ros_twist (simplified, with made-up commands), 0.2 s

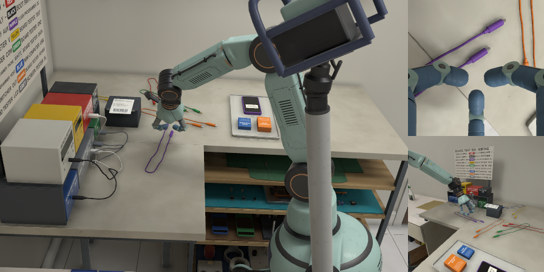R 462 -184 912, 17 -50 -85, -70 -67 25, 20, tips 0 -18 133, 15 10 133, -15 9 133. Base. Camera -29 1102 1683, 24 -83 -51, -95 -31 6

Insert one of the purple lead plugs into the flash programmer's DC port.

twist: {linear: {x: -0.002, y: -0.001, z: -0.005}, angular: {x: 0.00, y: 0.00, z: 0.00}}
gripper: {position: 0.020}
thumb: {thumb_x: 0.000, thumb_y: 0.000, thumb_z: 0.000}
index: {index_x: 0.000, index_y: 0.000, index_z: 0.000}
middle: {middle_x: 0.000, middle_y: 0.000, middle_z: 0.000}
cmd_vel: {linear: {x: 0.000, y: 0.000}, angular: {z: 0.00}}
